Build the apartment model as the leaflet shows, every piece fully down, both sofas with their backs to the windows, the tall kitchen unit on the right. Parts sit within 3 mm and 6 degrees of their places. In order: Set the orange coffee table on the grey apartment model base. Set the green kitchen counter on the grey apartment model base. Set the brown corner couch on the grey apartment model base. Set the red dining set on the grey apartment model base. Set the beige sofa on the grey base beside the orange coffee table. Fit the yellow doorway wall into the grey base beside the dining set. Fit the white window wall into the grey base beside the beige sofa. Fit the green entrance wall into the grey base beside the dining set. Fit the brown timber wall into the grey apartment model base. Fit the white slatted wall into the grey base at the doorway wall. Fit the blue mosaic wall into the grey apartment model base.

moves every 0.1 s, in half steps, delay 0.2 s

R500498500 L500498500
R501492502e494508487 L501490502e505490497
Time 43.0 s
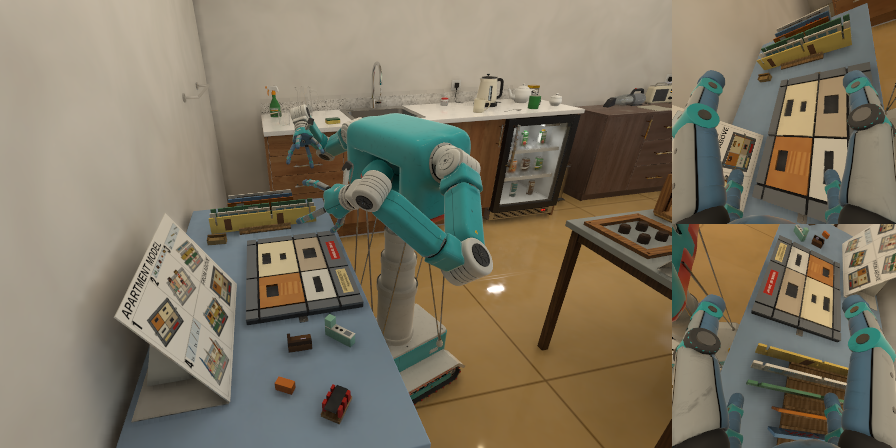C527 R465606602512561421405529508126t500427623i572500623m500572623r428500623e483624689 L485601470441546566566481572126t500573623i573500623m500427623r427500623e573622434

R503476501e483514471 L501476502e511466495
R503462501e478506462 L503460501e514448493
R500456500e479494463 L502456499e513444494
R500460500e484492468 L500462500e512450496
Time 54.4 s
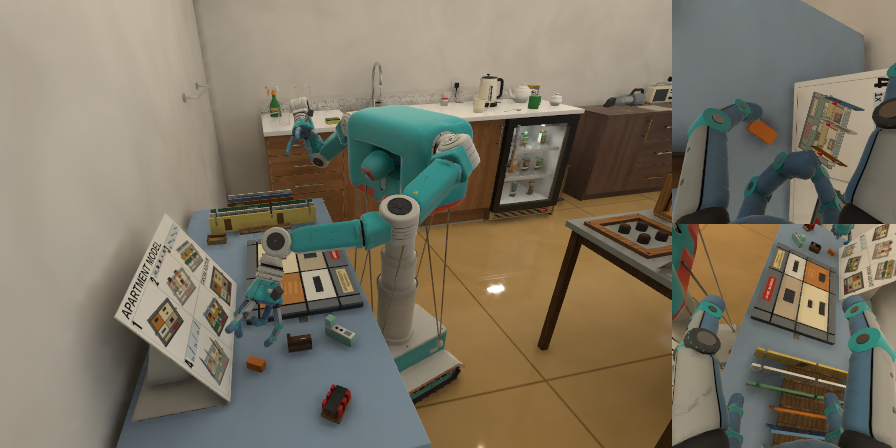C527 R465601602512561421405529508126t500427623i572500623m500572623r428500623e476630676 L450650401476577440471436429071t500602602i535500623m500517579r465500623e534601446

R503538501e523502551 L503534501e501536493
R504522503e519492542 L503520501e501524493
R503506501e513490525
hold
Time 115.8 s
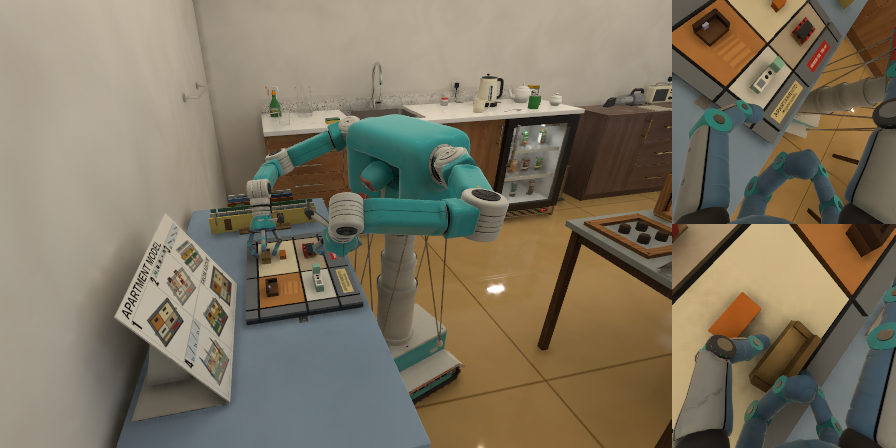C527 R437659509510587452402500480042t500473623i600500605m500529623r517500579e438611608 L496618445487576563484435575071t500602602i533500623m500517579r467500623e573585426

R501444502e498444501 L501444502e496466502
R501450502e500450500 L503452501e497466504
R503456501e503454501 L503456501e499466503
R502452499e503452501 L503452501e499462503
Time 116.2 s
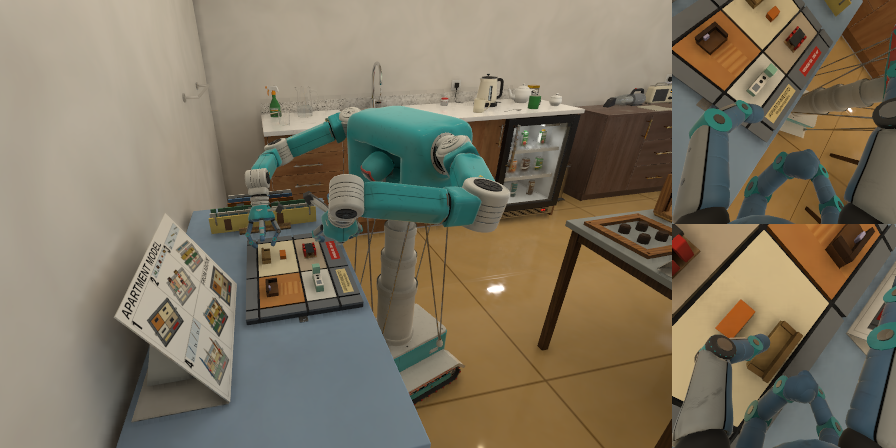C527 R437648510510587452402500480040t500473623i600500605m500527623r517500579e438599608 L496607445487576563484435575071t500602602i533500623m500517579r467500623e573578426

R502450499e500452500 L501452502e496462502
R503460501e501460502 L501462502e496468502
R501464502e501462502 L500464500e498470501
R501464502e503464501 L502462499e498470501
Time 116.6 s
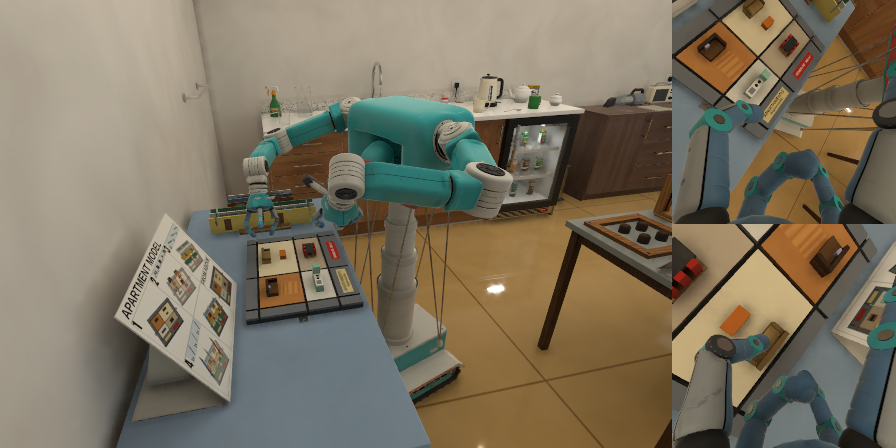C527 R437639509510587452402500480040t500473623i600500605m500527623r517500579e439589608 L496598445487576563484435575071t500602602i533500623m500517579r467500623e572570427

R501462502e503460501 L503460501e499468503
R503456501e503454501 L501456502e499462503
R503452501e500452500 L501452502e498460501
R501456502e500456500 L503456501e498464501
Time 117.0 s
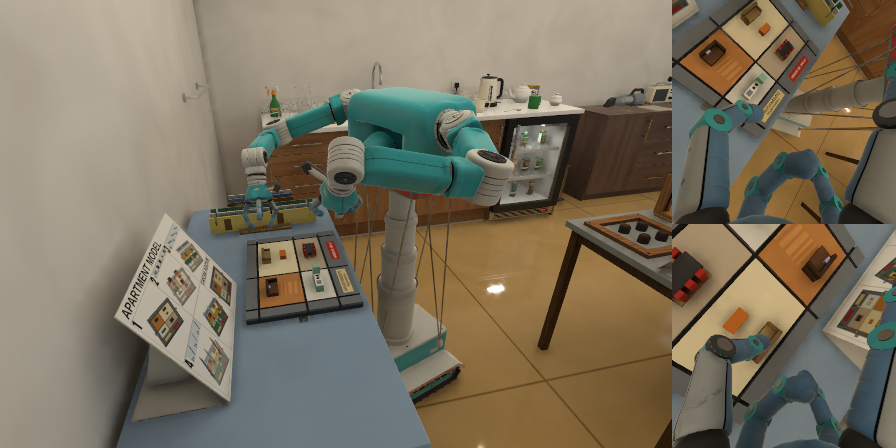C527 R437631510510587452402500480040t500473623i600500605m500527623r517500579e439580608 L496591445487576563484435575071t500602602i533500623m500517579r467500623e572563427

R501458502e501458502 L503458501e498466501
R501458502e500458500 L501458502e498466501
R502460499e500460500 L501460502e498468501
R500464500e500464500 L503464501e498470501
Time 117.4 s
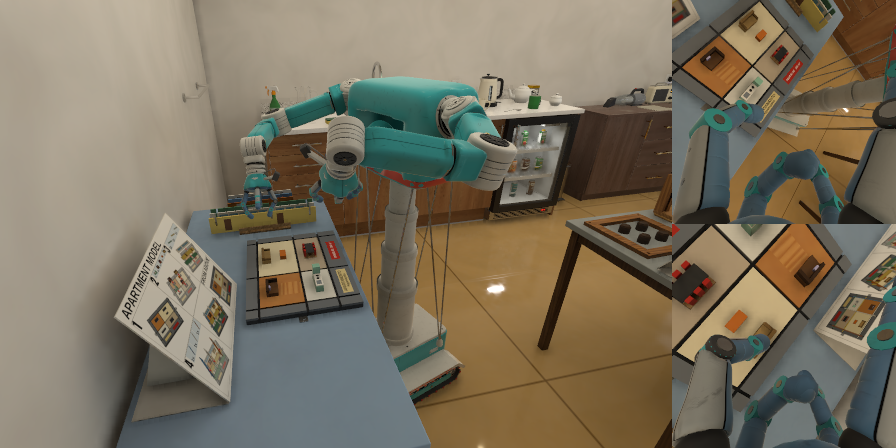C527 R437622510510587452402500480040t500473623i600500605m500527623r517500579e439571608 L496581445488576563484435575071t500602602i533500623m500517579r467500623e572555427

R503464501e500466500 L503466501e498472501
R503466501e501466502 L503466501e498474501
R503472501e502466499 L501472502e499476503
R503482501e502476499 L501484502
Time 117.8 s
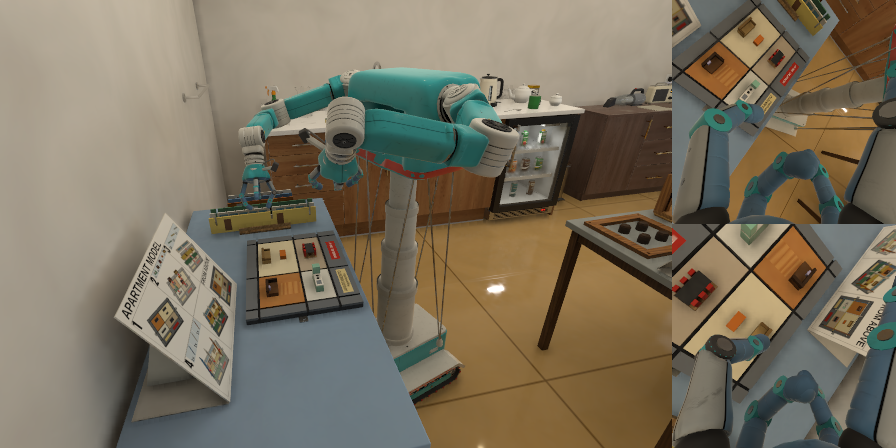C527 R437615510510587452402500480040t500473623i600500605m500527623r517500579e439563608 L496574445488576563484435575071t500602602i533500623m500517579r467500623e572549427

hold
R501498502 L503498501
hold
hold
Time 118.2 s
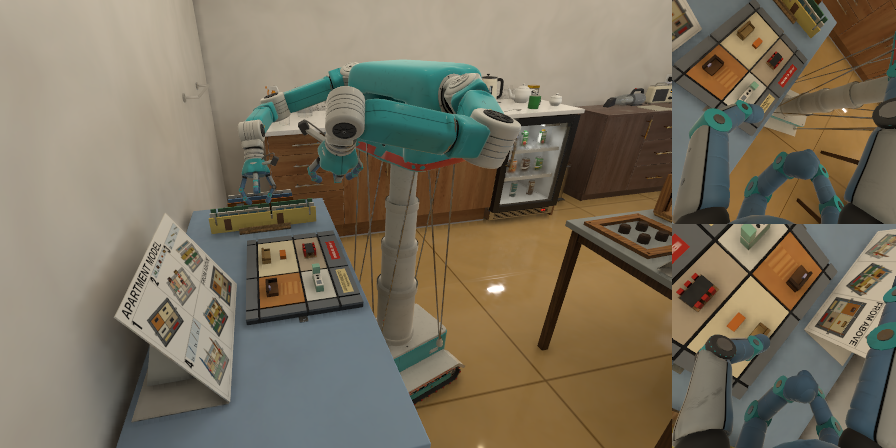C527 R437612510510587452402500480040t500473623i600500605m500527623r517500579e439560608 L496572445487576563484435575071t500602602i533500623m500517579r467500623e572547428

hold
B498500503
B490500513
B480500528
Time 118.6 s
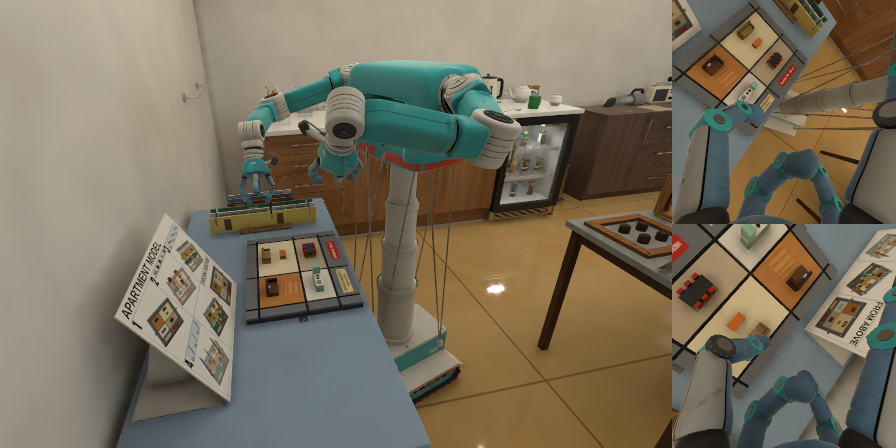C527 R437612510510587452402500480040t500473623i600500605m500527623r517500579e439560608 L496572445487576563484435575071t500602602i533500623m500517579r467500623e572547428

R510492502 B471500542
R510494502 L511492504 B462500554
L504496500 B455501567
B451501577
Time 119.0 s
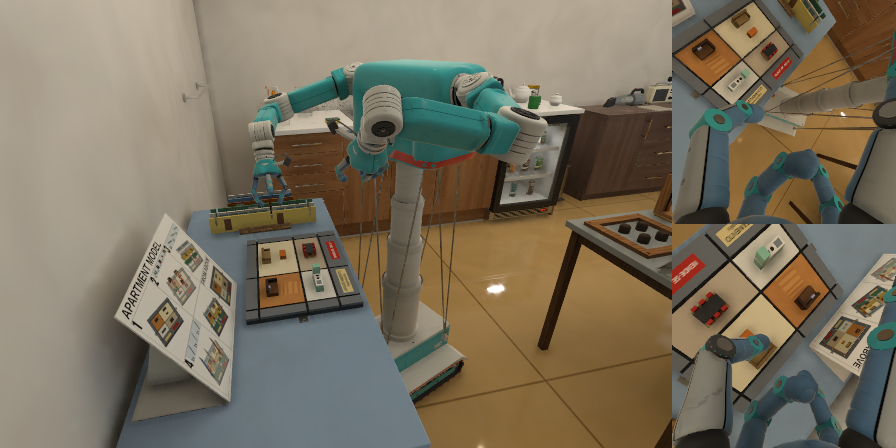C527 R453612506514587454404500470040t500473623i600500605m500527623r517500579e446560604 L518572448481576562477435573071t500602602i533500623m500517579r467500623e595547438

R500496500 L504496503 B448502587
R502496499 B447502593
B449504595
L500498500 B454506592
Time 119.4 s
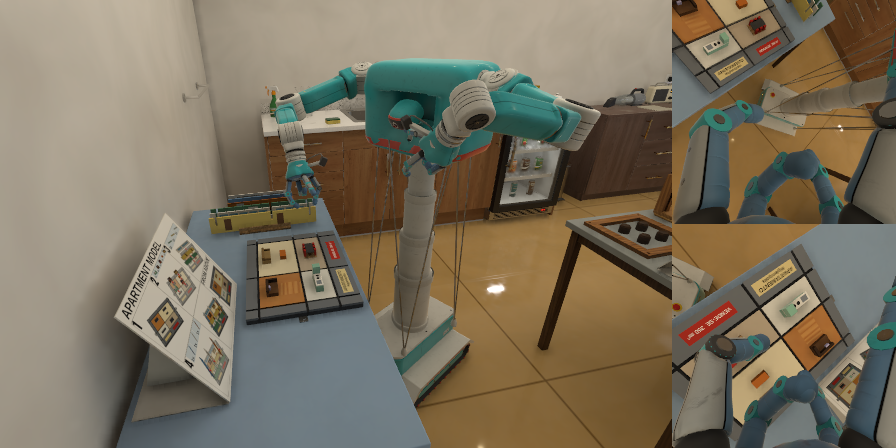C527 R482612503522587457411500454040t500473623i600500605m500527623r517500579e458560598 L557572457471576558465435568071t500602602i533500623m500517579r467500623e634547461

B461507584
B469508575
B478509563
L497498499 B488511548
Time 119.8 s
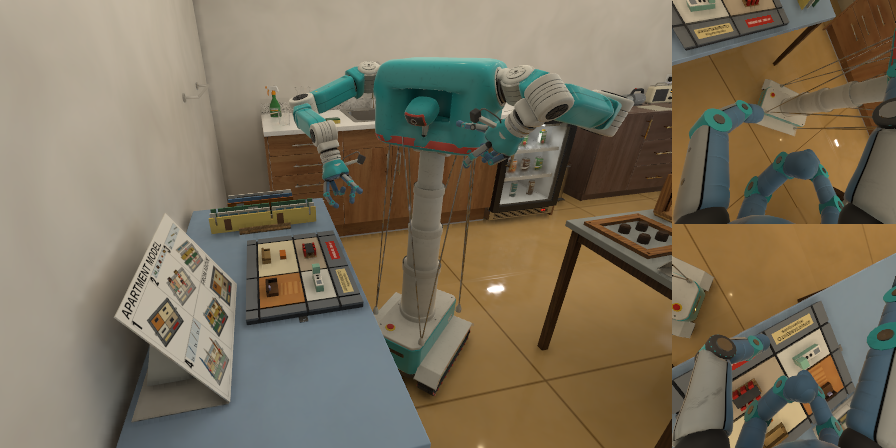C527 R508612503529587461419500441040t500473623i600500605m500527623r517500579e469560592 L589571469462576552455435562071t500602602i533500623m500517579r467500623e664547485

B499512536
R498500496 B509513528
R499500498 L498500496 B519513521
B529514516
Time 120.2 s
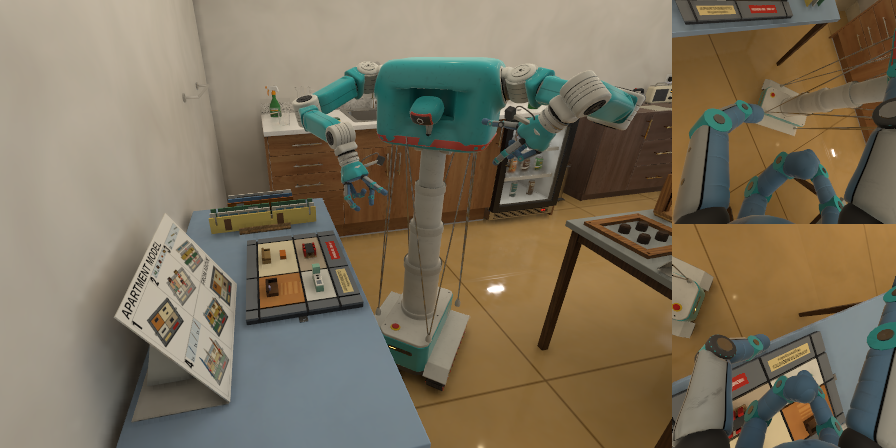C527 R522612494533587465428500431040t500473623i600500605m500527623r517500579e471560578 L606571471456576547447436555071t500602602i533500623m500517579r467500623e679547496

R496500500 B538515523
B545515534
B552516543
B557518549
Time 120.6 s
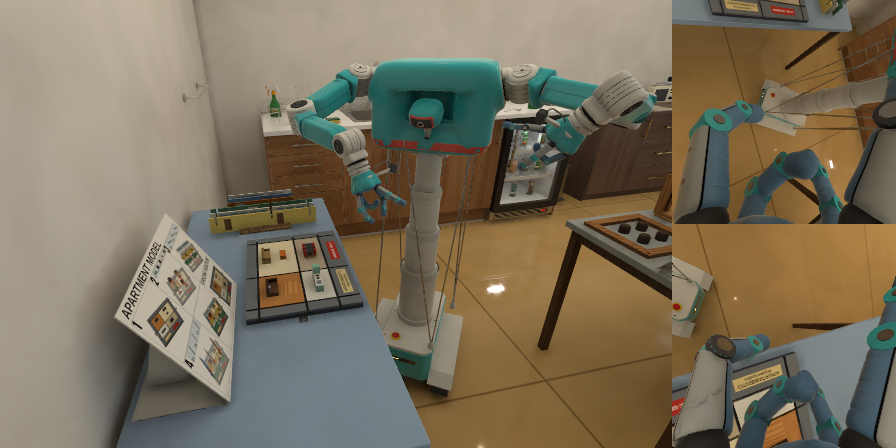C527 R529612472538587469437500422040t500473623i600500605m500527623r517500579e469560548 L616571460450576541440436548071t500602602i533500623m500517579r467500623e685547494

B562519553
L501500497 B563521557
R504498498 B564522557
B564524554
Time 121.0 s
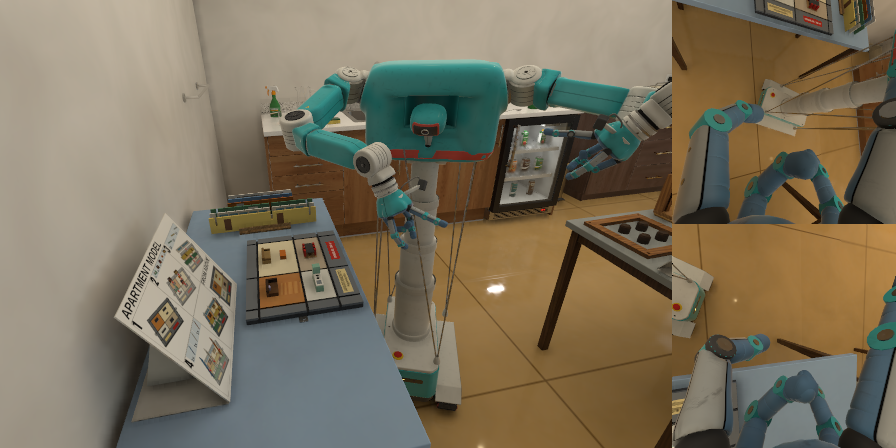C527 R548612437544587478455500410040t500473623i600500605m500527623r517500579e473560499 L636572444442576529431436534071t500602602i533500623m500517579r467500623e696547493

B561526550
B557528546
B551529539
B543531529
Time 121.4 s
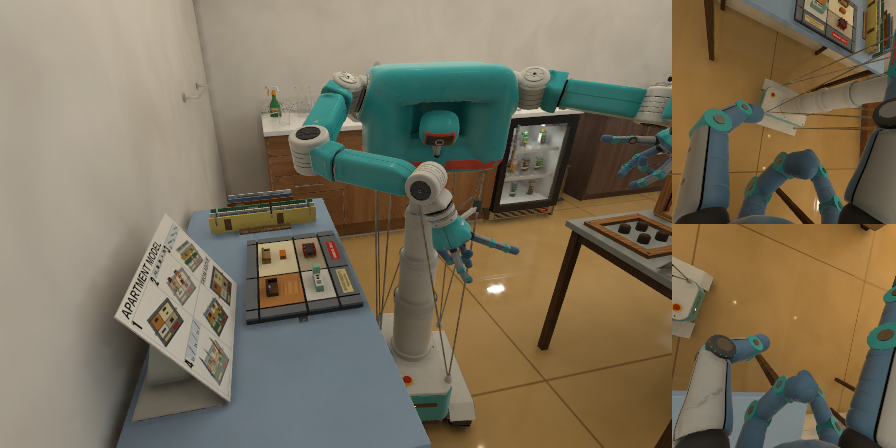C527 R575612406547587488476500403040t500473623i600500605m500527623r517500579e487560450 L658572432437576516426435518071t500602602i533500623m500517579r467500623e706547493

R498494505 B535532519
L498494505 B526533509
B516535499
R496494506 L496494506 B507536487
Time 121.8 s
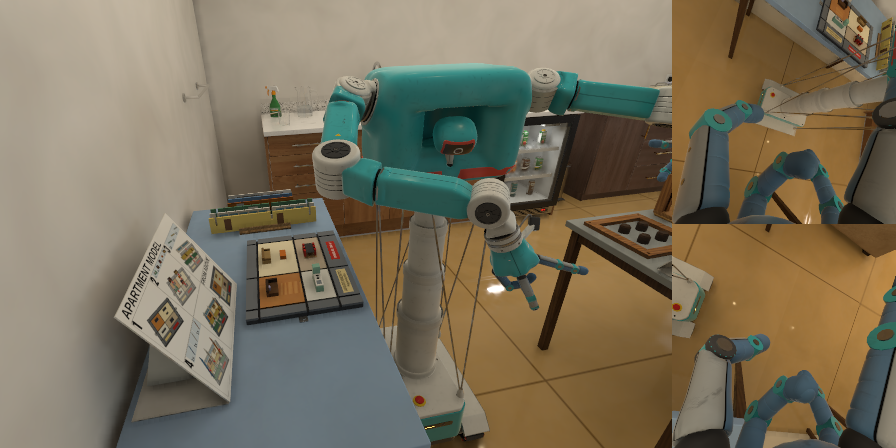C527 R593612389548587495489500401040t500473623i600500605m500527623r517500579e501560422 L673572426436576508424435508071t500602602i533500623m500517579r467500623e712547494

B501536476
L495496503 B498536474
R498498501 B497534483
B498533481
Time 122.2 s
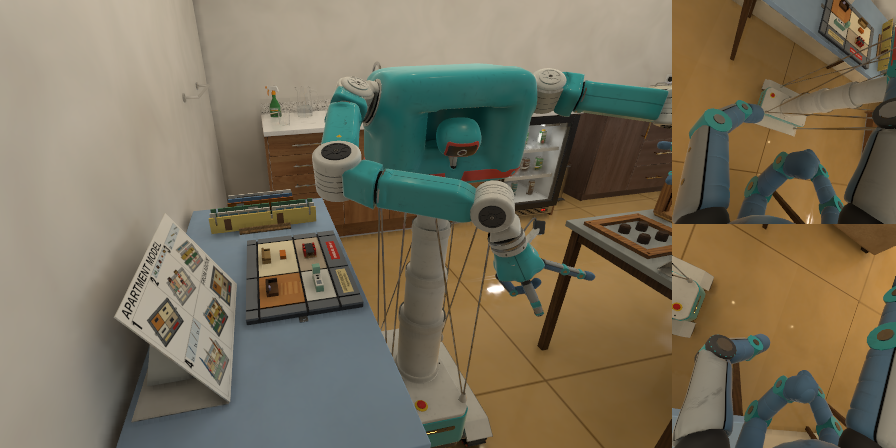C527 R587612387548587492484500401040t500473623i600500605m500527623r517500579e496560424 L668571420436576511425435512071t500602602i533500623m500517579r467500623e711547485

B498532471
L497496504 B499531456
R494498501 B499529452
R500498500 L501498497 B498528440
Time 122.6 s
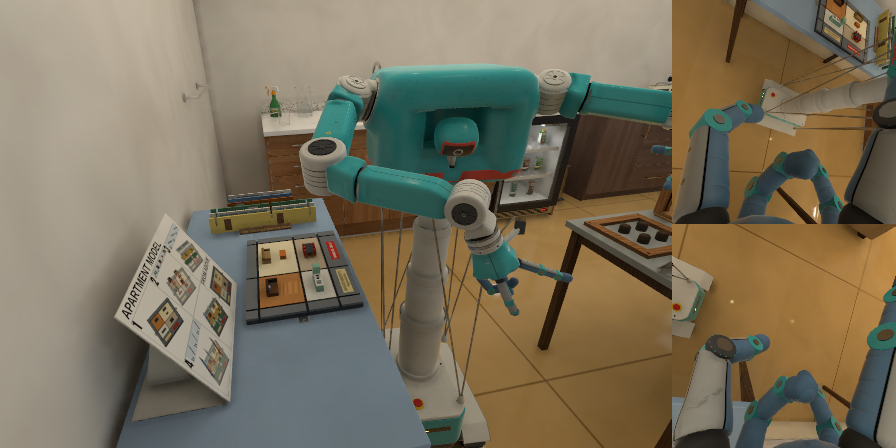C527 R576612388547587488475500403040t500473623i600500605m500527623r517500579e489560432 L660571413437576516426435519071t500602602i533500623m500517579r467500623e709547473

L499500498 B498527431
L495496503500502500500 B498524434
R501496502 B497521428
B497519420
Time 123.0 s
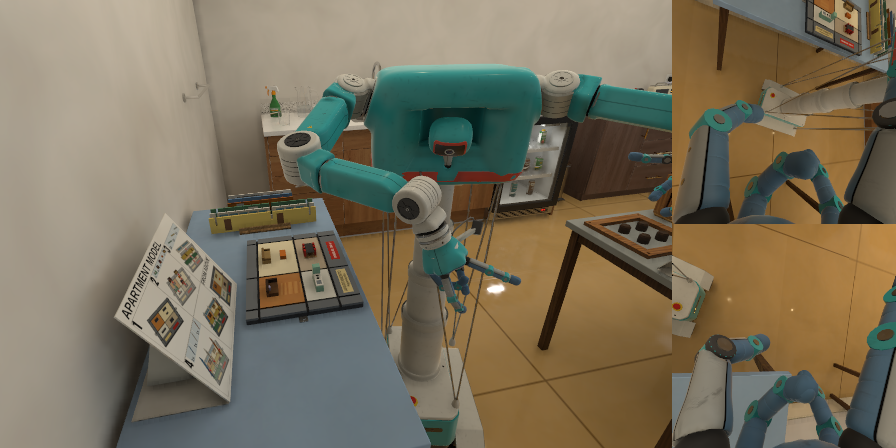C527 R553612391544587479458500409040t500473623i600500605m500527623r517500579e476560451 L640571400442576528431435532071t500602602i533500623m500517579r467500623e699547450

L497498499 B497516421
R498498501 B496513419
B496510419
B497506423
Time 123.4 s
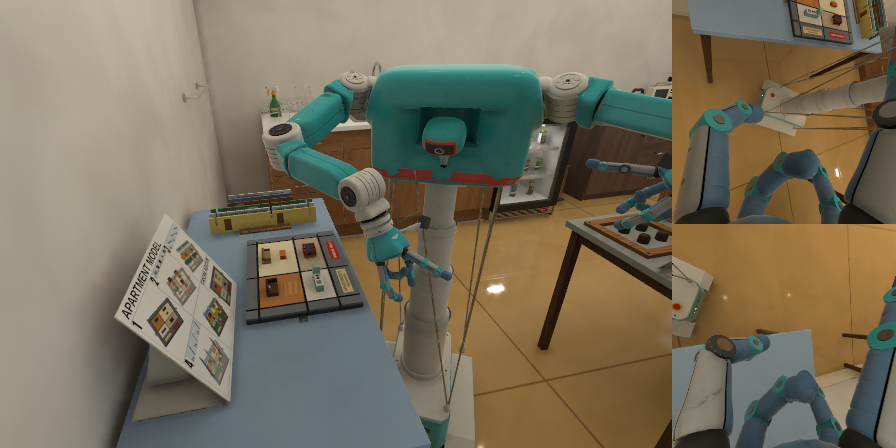C527 R525612400538587469437500422040t500473623i600500605m500527623r517500579e464560477 L611572388450576541441435548071t500602602i533500623m500517579r467500623e681547422

L501498502 B498503425
R500500500500502500500 L498498501 B498501425
B499498427
B500495434
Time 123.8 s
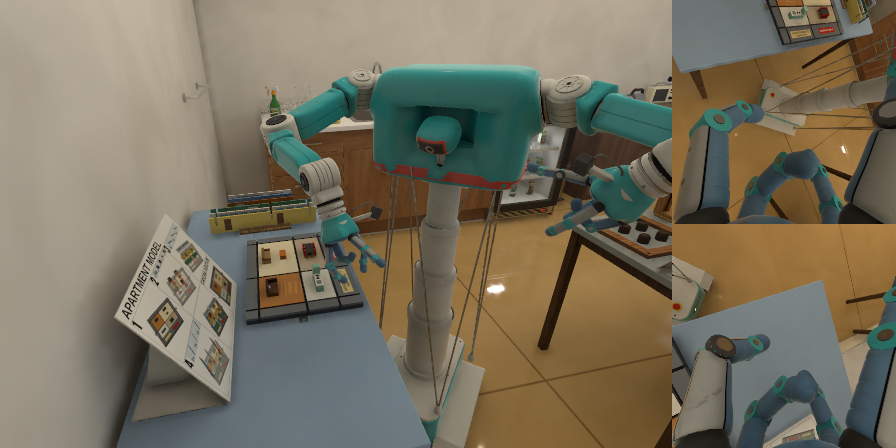C527 R501612415530587461421500439040t500473623i600500605m500527623r517500579e460560504 L583572384461576552453435560071t500602602i533500623m500517579r467500623e658547402

R500496500 B500493441
B501490447
B501488455
L500498500 B501486465
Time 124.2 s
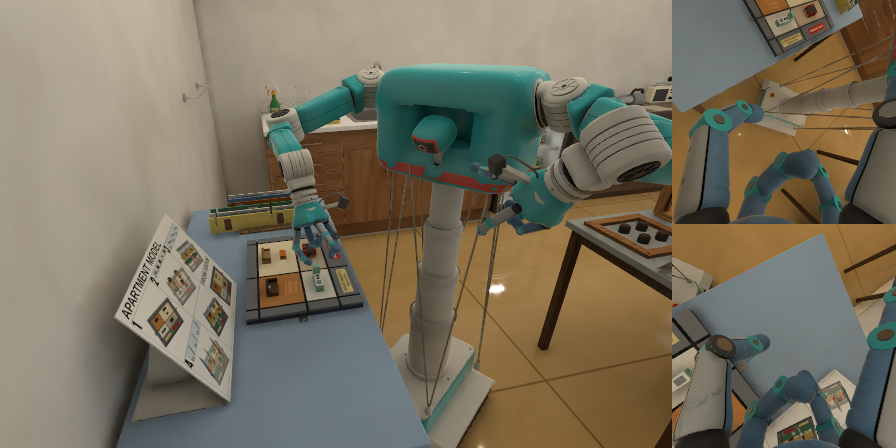C527 R485612431522587457411500454040t500473623i600500605m500527623r517500579e460560525 L560572385471576558465435568071t500602602i533500623m500517579r467500623e637547388

B501485472
R503498501 B500484485
R505498497500498500500 L504498500500498500500 B498482494
R505496502
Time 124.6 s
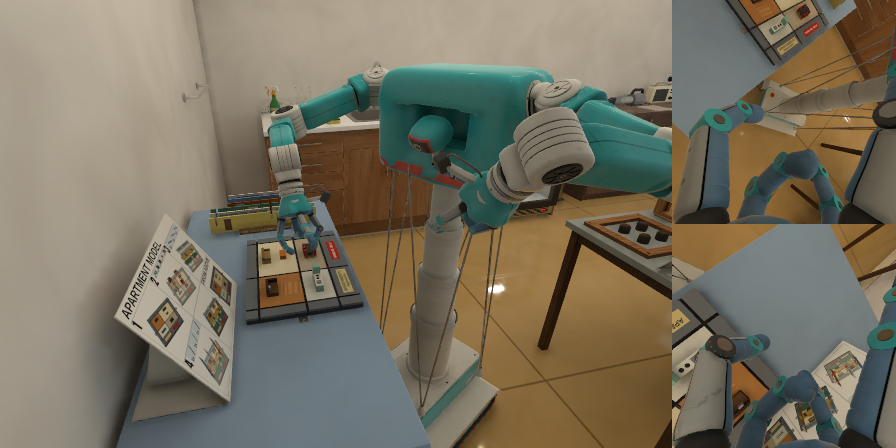C527 R477612438519587455407500462040t500473623i600500605m500527623r517500579e461560534 L547572385476576560471435570071t500602602i533500623m500517579r467500623e625547383

hold
hold
hold
hold
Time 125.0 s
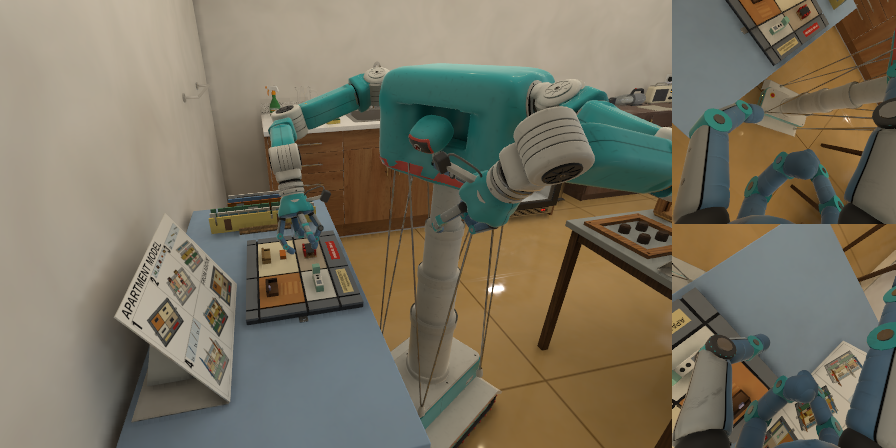C527 R477612438519587455408500462040t500473623i600500605m500527623r517500579e461560535 L548572386476576560470435570071t500602602i533500623m500517579r467500623e625547383

hold
hold
R500498500
hold
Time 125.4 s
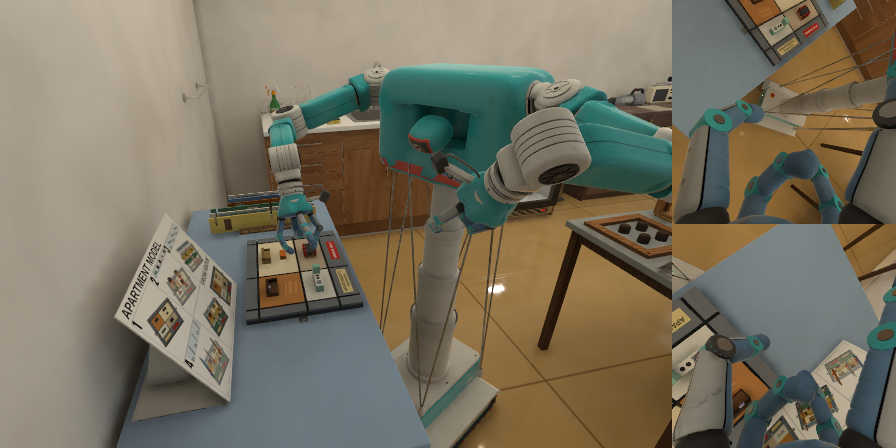C527 R477612438518587455407500462040t500473623i600500605m500527623r517500579e461560535 L548572386476576560471435570071t500602602i533500623m500517579r467500623e625547383

hold
R498484514501502502500t500505500i464500518m500496500r469500540 B500500500
R492472529502506504500i461500518r461500544
R478478554503514505500m500496500
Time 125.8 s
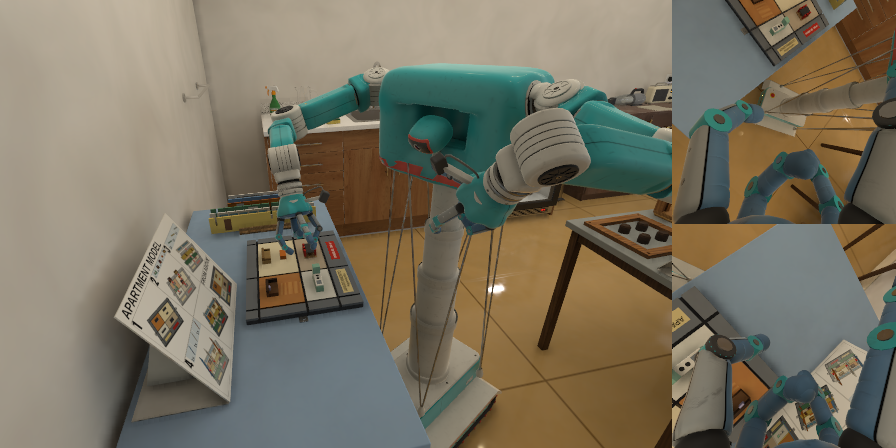C527 R477611439518588455407500462039t500474623i594500610m500526623r515500588e461559535 L547572386476576560471435570071t500602602i533500623m500517579r467500623e625547382

R472486579504518507500t500502500i481500503m500496500r478500513
R468492597504520509500i485500501
R464496601506520508500i486500501
R461498600508520507500i487500500
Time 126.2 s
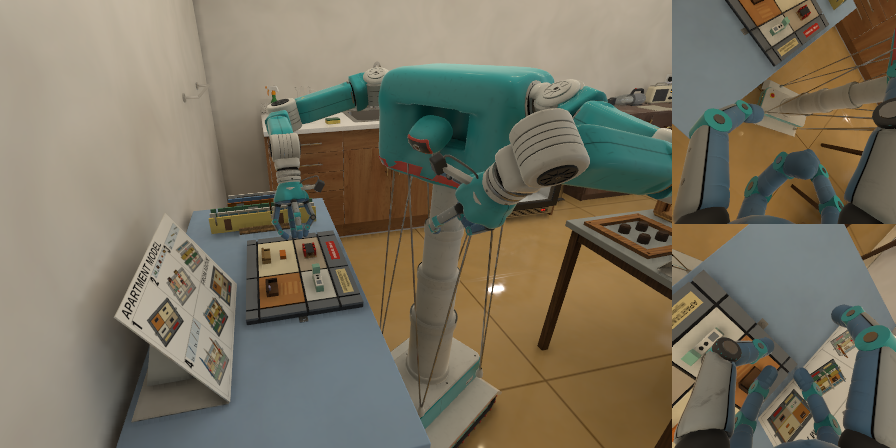C527 R471608454508589456404495474030t500479623i558500623m500522623r480500623e455555550 L547572386476576560471435570071t500602602i533500623m500517579r467500623e625547382

R461498600508522507500i488500500
R464496601508522507500i488500500
R464496601509520504500i488500500
R464496601509520504500i488500500
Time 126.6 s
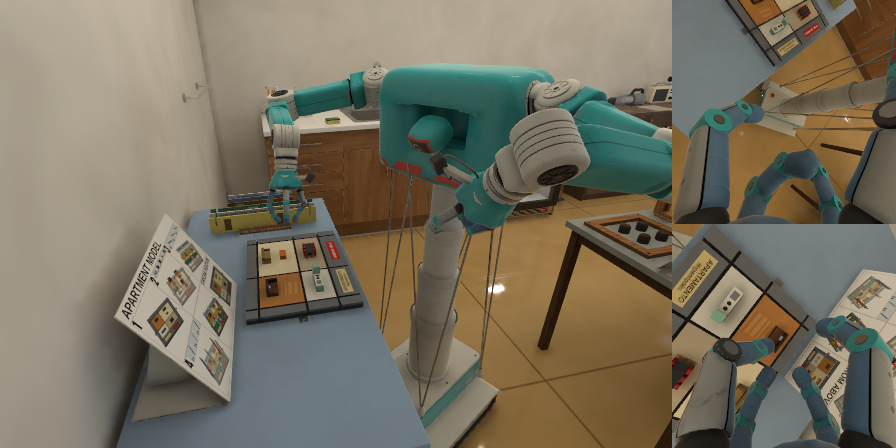C527 R462608476496592460401491490029t500479623i543500623m500521623r479500623e453551569 L547572386476576560471435570071t500602602i533500623m500517579r467500623e625547383

R463496599509520504500i488500500
R461498600511520504500i488500500
R463496599510520502500i493500500r501500500
R463496599509522500500t500504498i496500498m500494498r506500498
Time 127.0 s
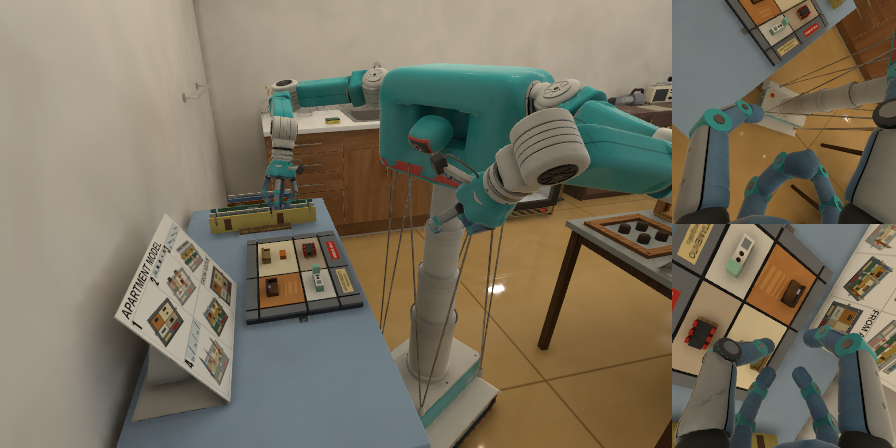C527 R453608498488594468401488504029t500479623i529500623m500521623r479500623e455545587 L547572386476576560471435570071t500602602i533500623m500517579r467500623e625547383

R461498600509522500500t500500501i497500500m500501500r499500500
R461498600509520500500t500499500i496500500m500501500
R462496602511520499500t500498501i496500501m500503501r497500501
R462498602511520499500
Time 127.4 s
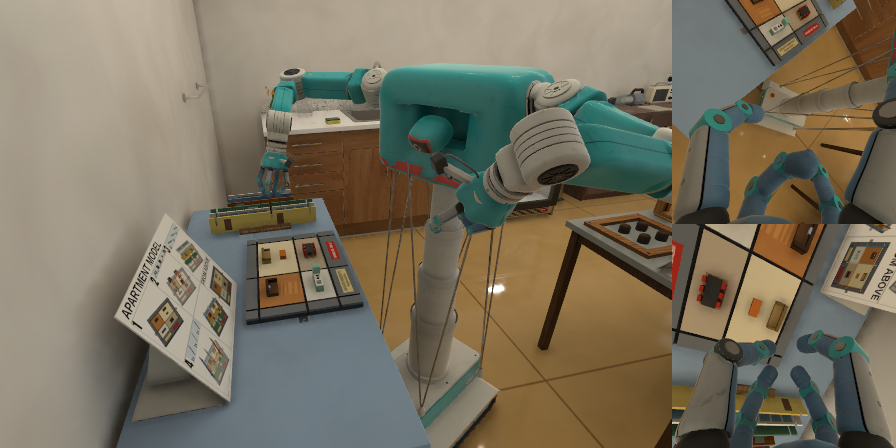C527 R444608519483596476403487519027t500480623i524500623m500520622r480500622e461537602 L547572386476576560471435570071t500602602i533500623m500517579r467500623e625547383

R461502600508520498500
R463508599507520496500
R461516600509520496500
R462526598509520496500
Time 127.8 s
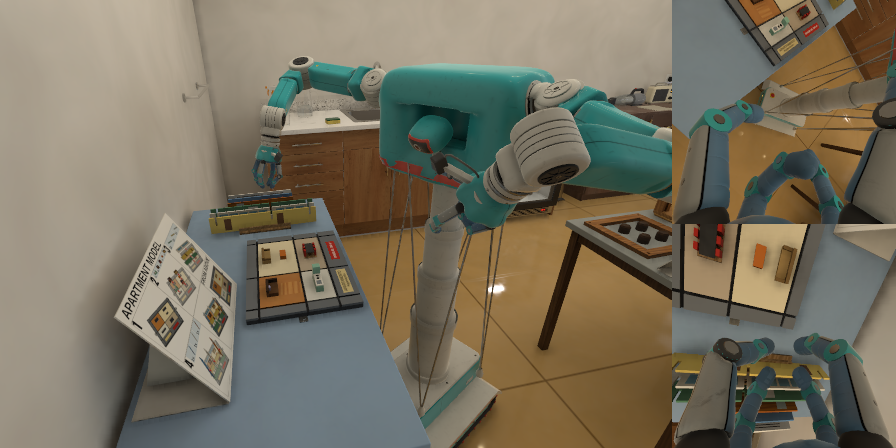C527 R435610541482597485406488532029t500479623i521500623m500521623r479500623e469529612 L547572386476576560471435570071t500602602i533500623m500517579r467500623e625547383

R464536592507518496500
R468550583505516497500
R472566574504516496500
R479576555504514496500
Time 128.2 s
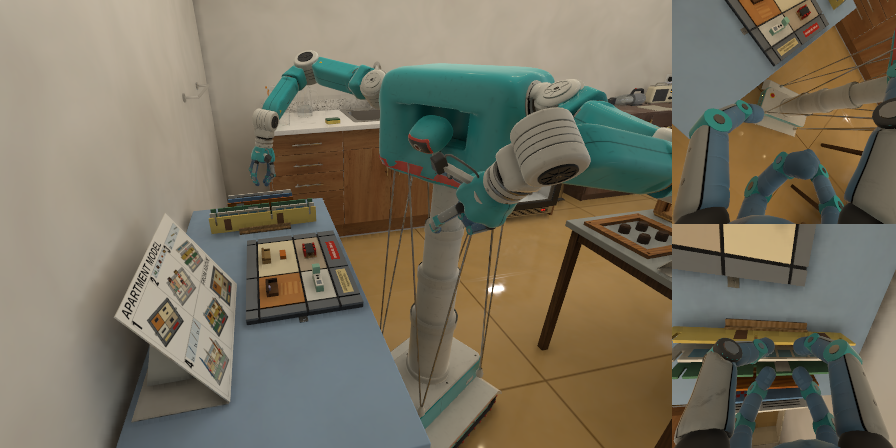C527 R427618561484598493411488544029t500479623i521500623m500521623r479500623e472527616 L547572386476576560471435570071t500602602i533500623m500517579r467500623e625547383

R486578538503510496500e485538488
R495568521502508499500
R498550510502506499500
R500526504
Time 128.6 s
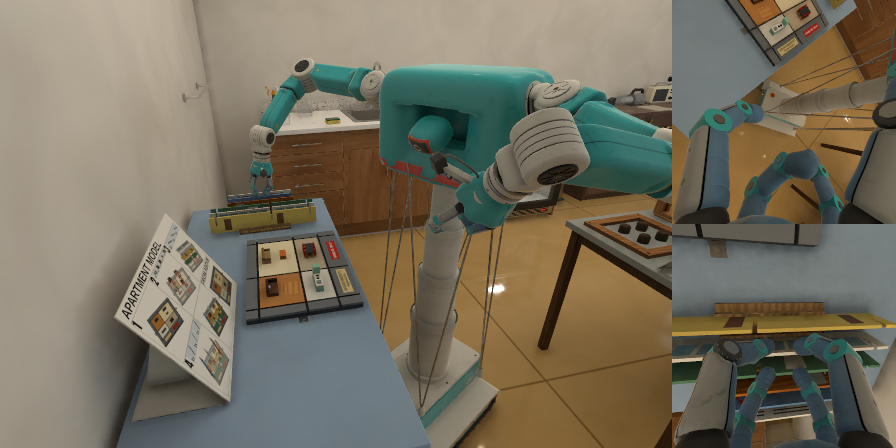C527 R424635570486599496415490552029t500479623i521500623m500521623r479500623e469535614 L547572386476576560471435570071t500602602i533500623m500517579r467500623e625547383

R501508502
hold
hold
hold
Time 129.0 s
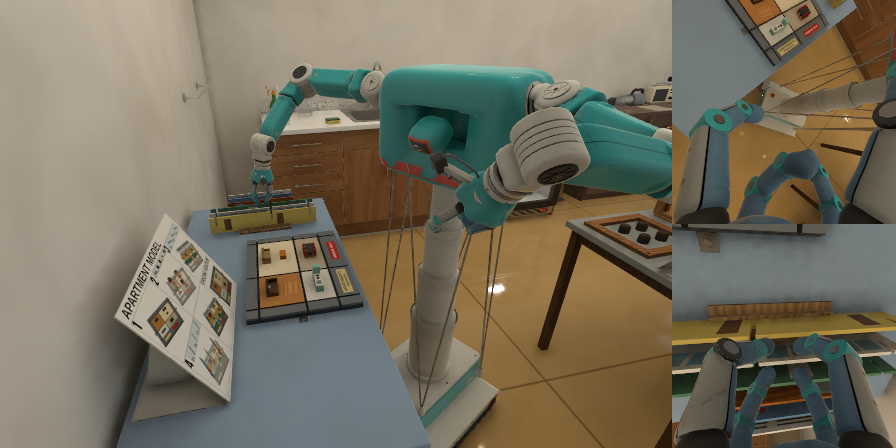C527 R424639570487599497416490553029t500479623i521500623m500521623r479500623e468538613 L547572386476576560471435570071t500602602i533500623m500517579r467500623e625547383

hold
R500496500
hold
R499498498
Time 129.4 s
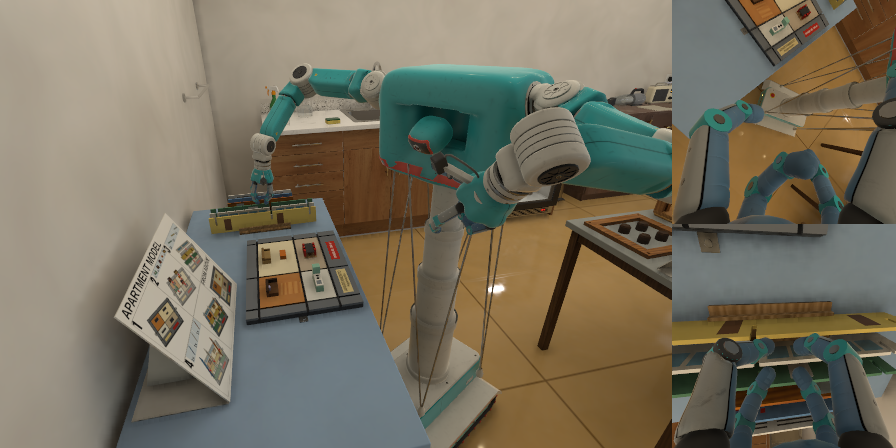C527 R424638570487599497416490553029t500479623i521500623m500521623r479500623e468538613 L547572386476576560471435570071t500602602i533500623m500517579r467500623e625547383

hold
hold
hold
R498504501498500501500
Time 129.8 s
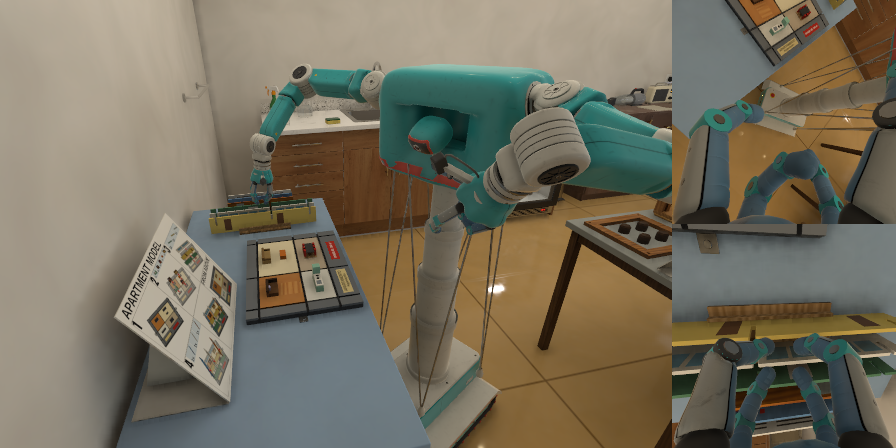C527 R423639570487599497416490553029t500479623i521500623m500521623r479500623e468538612 L547572386476576560471435570071t500602602i533500623m500517579r467500623e625547383

R497514499496498502500
R498528501
R499536503
R500546500
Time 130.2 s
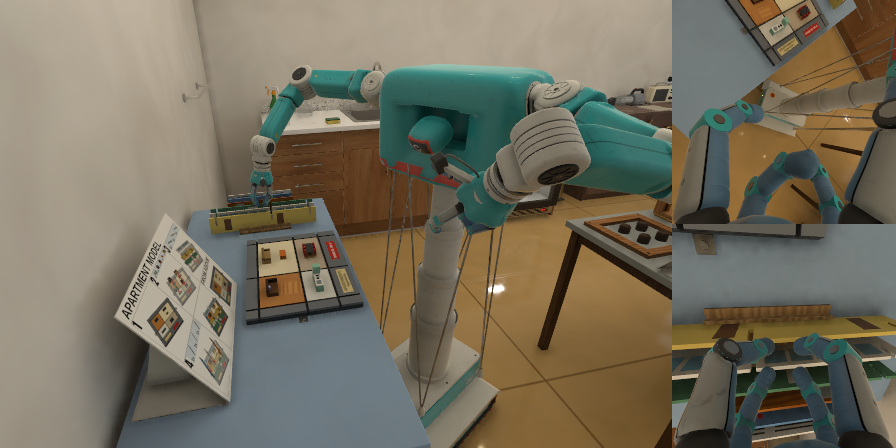C527 R423642570486599495415490552029t500479623i521500623m500521623r479500623e468540612 L547572386476576560471435570071t500602602i533500623m500517579r467500623e625547383

R500548500
R503538501
R503522501
hold
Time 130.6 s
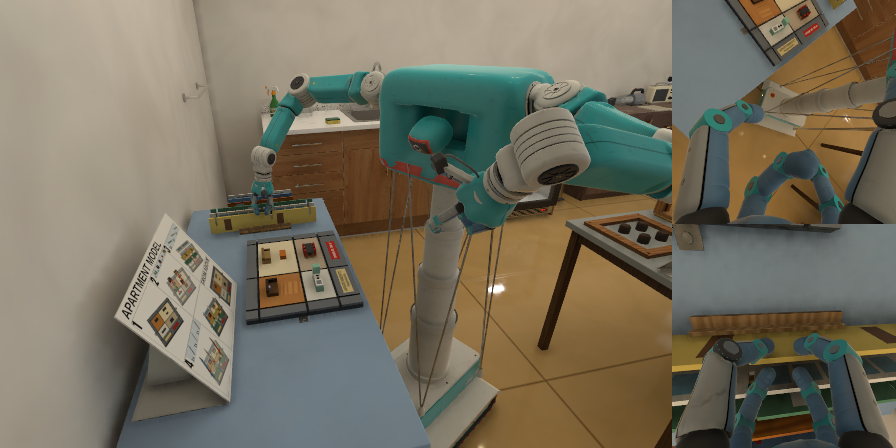C527 R423652569486599495415491552029t500479623i521500623m500521623r479500623e466547609 L547572386476576560471435570071t500602602i533500623m500517579r467500623e625547383

hold
hold
Rt500505500i495500500m500495500r505500500
hold
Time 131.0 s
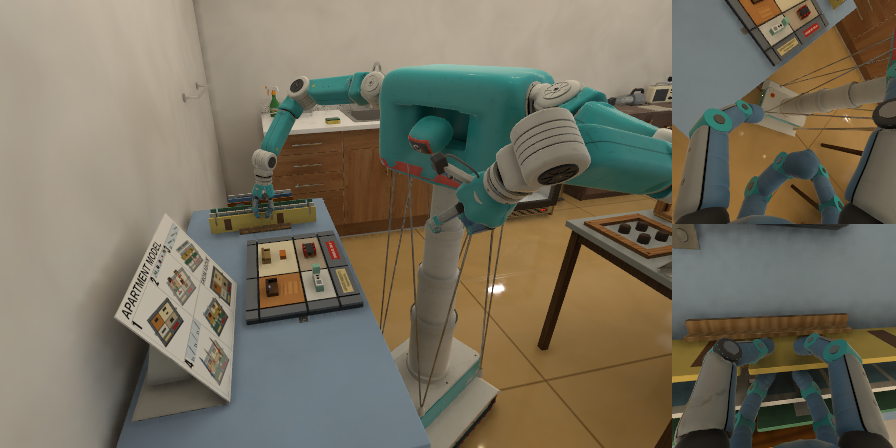C527 R423653569486599495415490552029t500479623i521500623m500521623r479500623e466548609 L547572386476576560471435570071t500602602i533500623m500517579r467500623e625547383

Rt500505500i494500500m500495500r505500500
Rt500505500i494500500m500495500r505500500
Rt500505500i495500500m500495500r505500500
Rt500504499i494500498m500495498r505500498
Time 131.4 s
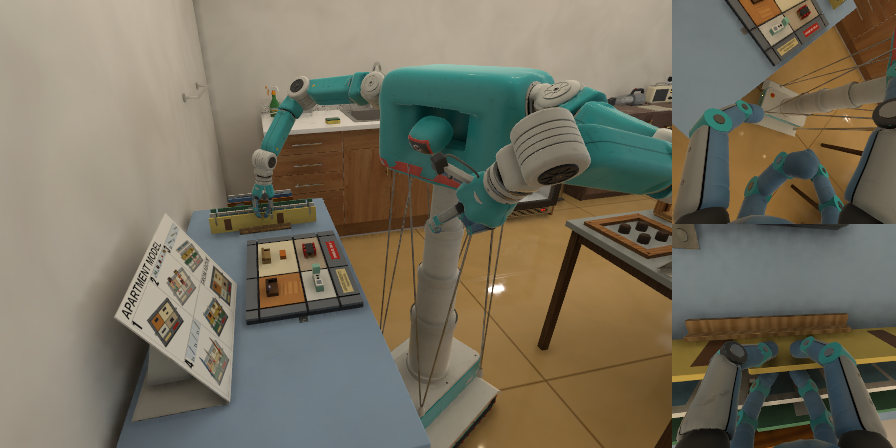C527 R423653569486599495415490552018t500485623i515500624m500516623r484500623e466548609 L547572386476576560471435570071t500602602i533500623m500517579r467500623e625547383

Rt500510495i485500492m500485493r515500493
Rt500502499i497500499m500498499r502500499
Rt500504498i494500497m500495498r505500498
Rt500507497i490500495m500490495r509500495
